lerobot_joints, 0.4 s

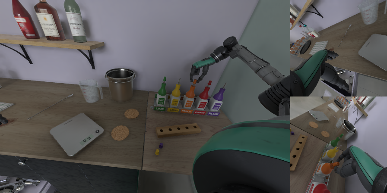R joints -8 93 31 57 120 -93 -67, 393 -625 234, 0 2 -100, 76 65 1, 8, tips 14 31 124, 15 63 125, 7 45 63, -10 43 56, -22 41 52. L joints 47 21 -15 104 22 -102 19, 572 207 154, 0 0 -100, -100 0 0, 96, tips 15 12 123, 21 -106 124, 4 -106 125, -13 -107 122, -28 -104 102. Torso joints 260. Base. Head -36 29. Camera 122 -53 473, 66 -51 -56, -58 -81 6
{"right_j1.pos": -7.9, "right_j2.pos": 93.1, "right_j3.pos": 30.7, "right_j4.pos": 56.9, "right_j5.pos": 119.6, "right_j6.pos": -93.1, "right_j7.pos": -66.5, "right_grip.pos": 8, "right_thumb_x.pos": 13.7, "right_thumb_y.pos": 31.2, "right_thumb_z.pos": 124.4, "right_index_x.pos": 15.3, "right_index_y.pos": 63.0, "right_index_z.pos": 125.3, "right_middle_x.pos": 6.7, "right_middle_y.pos": 45.4, "right_middle_z.pos": 63.1, "right_ring_x.pos": -9.8, "right_ring_y.pos": 42.5, "right_ring_z.pos": 56.3, "right_little_x.pos": -22.2, "right_little_y.pos": 41.4, "right_little_z.pos": 51.6, "left_j1.pos": 46.7, "left_j2.pos": 20.9, "left_j3.pos": -14.7, "left_j4.pos": 104.4, "left_j5.pos": 21.6, "left_j6.pos": -101.9, "left_j7.pos": 19.0, "left_grip.pos": 100, "left_thumb_x.pos": 15.1, "left_thumb_y.pos": 12.0, "left_thumb_z.pos": 123.1, "left_index_x.pos": 21.1, "left_index_y.pos": -105.7, "left_index_z.pos": 124.2, "left_middle_x.pos": 4.0, "left_middle_y.pos": -106.2, "left_middle_z.pos": 125.3, "left_ring_x.pos": -12.6, "left_ring_y.pos": -106.9, "left_ring_z.pos": 121.5, "left_little_x.pos": -28.1, "left_little_y.pos": -104.4, "left_little_z.pos": 102.2, "t1.pos": 260.5, "forward.pos": 0.0, "left.pos": 0.0, "turn_left.pos": 0.0, "pan.pos": -35.7, "tilt.pos": 28.9}

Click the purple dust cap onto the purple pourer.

{"right_j1.pos": -7.1, "right_j2.pos": 95.8, "right_j3.pos": 31.1, "right_j4.pos": 56.1, "right_j5.pos": 121.2, "right_j6.pos": -95.6, "right_j7.pos": -65.8, "right_grip.pos": 16, "right_thumb_x.pos": 14.7, "right_thumb_y.pos": 25.3, "right_thumb_z.pos": 124.4, "right_index_x.pos": 15.3, "right_index_y.pos": 68.0, "right_index_z.pos": 125.3, "right_middle_x.pos": 6.8, "right_middle_y.pos": 42.5, "right_middle_z.pos": 71.5, "right_ring_x.pos": -9.8, "right_ring_y.pos": 40.5, "right_ring_z.pos": 62.3, "right_little_x.pos": -21.0, "right_little_y.pos": 38.9, "right_little_z.pos": 58.0, "left_j1.pos": 46.7, "left_j2.pos": 20.9, "left_j3.pos": -14.7, "left_j4.pos": 104.4, "left_j5.pos": 21.5, "left_j6.pos": -101.9, "left_j7.pos": 19.0, "left_grip.pos": 100, "left_thumb_x.pos": 15.0, "left_thumb_y.pos": 12.0, "left_thumb_z.pos": 123.1, "left_index_x.pos": 21.1, "left_index_y.pos": -105.6, "left_index_z.pos": 124.2, "left_middle_x.pos": 4.0, "left_middle_y.pos": -106.2, "left_middle_z.pos": 125.3, "left_ring_x.pos": -12.6, "left_ring_y.pos": -106.9, "left_ring_z.pos": 121.5, "left_little_x.pos": -28.2, "left_little_y.pos": -104.4, "left_little_z.pos": 102.2, "t1.pos": 260.5, "forward.pos": 0.0, "left.pos": -0.1, "turn_left.pos": 0.0, "pan.pos": -35.6, "tilt.pos": 28.9}
